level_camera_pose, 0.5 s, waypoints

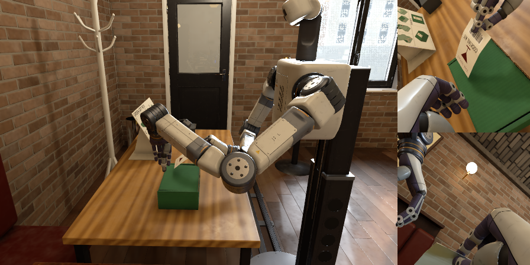R -16 435 1025, -94 34 3, -34 -94 1, 0, tips 15 40 124, 17 51 125, 6 45 63, -10 43 56, -22 42 51. L -124 433 880, -1 99 -14, -3 -14 -99, 50, tips 15 -14 124, 21 -79 125, 4 -79 125, -12 -80 122, -27 -82 109. Base. Camera 1413, 0 33 95, 100 0 0
R496609506406534503466406501000t500500500i500500500m500500500r500500500l500500500 L469608470499599486497486401050t500500500i500500500m500500500r500500500l500500500 B500500500

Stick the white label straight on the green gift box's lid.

R493623500406534503466406501000t502508497i501489496
